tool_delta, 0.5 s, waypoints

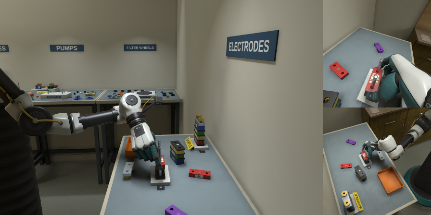R -10 367 689, 44 90 3, 5 0 -100, 46, tips 15 4 125, 15 86 125, 6 44 67, -9 40 59, -21 39 54. Base. Camera 432, 0 26 97, 100 0 0

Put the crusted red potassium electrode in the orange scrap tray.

R539499418500500500485t501515500i501487500m500501496r500501498l500501498 B500501500
